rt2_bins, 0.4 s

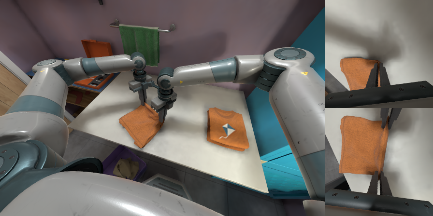R 455 133 57, -10 5 -99, 87 -48 -11, 8. L 537 282 56, -15 -4 -99, 87 -48 -11, 7. Base. Head 18 50. Camera 129 26 569, 61 20 -77, 31 -95 0

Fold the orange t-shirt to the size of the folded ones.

0 138 123 115 128 128 128 242 138 123 115 128 128 128 244 128 128 128 128 128
